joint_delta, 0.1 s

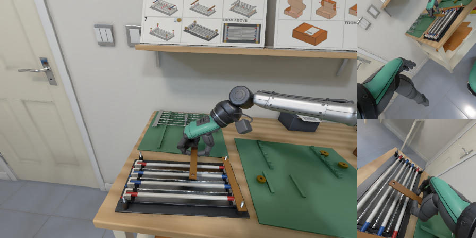R joints 122 48 -108 94 127 -54 -45, 559 -102 876, 0 3 -100, 20 98 3, 8, tips 18 31 106, 18 61 108, 7 45 63, -10 42 56, -22 42 51. L joints 111 125 -60 131 123 -83 -18, 305 386 1011, 0 1 -100, -86 51 1, 96, tips 15 12 123, 21 -106 124, 4 -106 125, -13 -107 122, -28 -104 102. Torso joints 141. Base. Head -6 14. Camera 215 -10 1202, 87 -10 -49, -10 -99 3

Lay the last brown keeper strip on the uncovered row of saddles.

R514442487517496545553492t500503498i501494497m500499500r500500500l501499501 L501499503499501498501500 T499 B500500500
